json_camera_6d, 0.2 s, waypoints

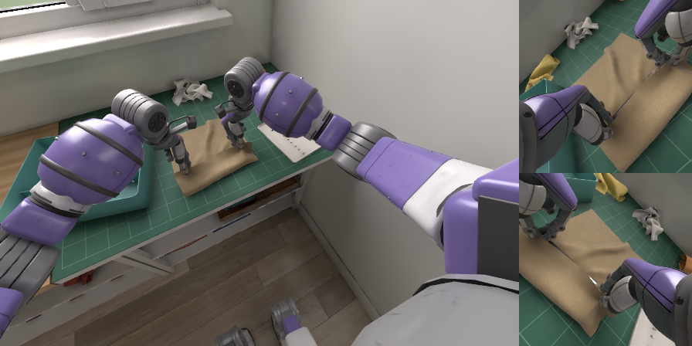R -59 -87 615, 25 74 62, -63 -36 69, 0, tips 17 44 122, 25 54 126, 7 53 125, -10 42 59. L -213 -13 566, 11 80 58, 30 53 -79, 2, tips 16 -36 123, 24 -52 126, 6 -53 124, -10 -42 60. Base. Head -23 56. Camera 498, 0 -55 -83
{"right": {"position": [-0.059, -0.087, 0.615], "rotation": [-0.737, 0.563, -0.374, -0.628, -0.364, 0.688], "gripper": 0.000, "thumb": [0.017, 0.044, 0.122], "index": [0.025, 0.054, 0.126], "middle": [0.007, 0.053, 0.125], "ring": [-0.010, 0.042, 0.059]}, "left": {"position": [-0.213, -0.013, 0.566], "rotation": [0.948, -0.264, 0.178, 0.297, 0.532, -0.793], "gripper": 0.002, "thumb": [0.016, -0.036, 0.123], "index": [0.024, -0.052, 0.126], "middle": [0.006, -0.053, 0.124], "ring": [-0.010, -0.042, 0.060]}, "base": [0.000, 0.000, 0.000], "head": [-0.409, 0.983]}

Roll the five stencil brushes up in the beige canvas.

{"right": {"position": [-0.064, -0.091, 0.619], "rotation": [-0.736, 0.562, -0.377, -0.646, -0.419, 0.638], "gripper": 0.032, "thumb": [0.015, 0.022, 0.124], "index": [0.024, 0.071, 0.125], "middle": [0.006, 0.070, 0.125], "ring": [-0.010, 0.040, 0.065]}, "left": {"position": [-0.216, -0.018, 0.570], "rotation": [0.948, -0.265, 0.177, 0.304, 0.589, -0.749], "gripper": 0.029, "thumb": [0.015, -0.024, 0.124], "index": [0.024, -0.069, 0.126], "middle": [0.006, -0.069, 0.125], "ring": [-0.010, -0.040, 0.066]}, "base": [0.000, 0.000, 0.000], "head": [-0.409, 0.983]}
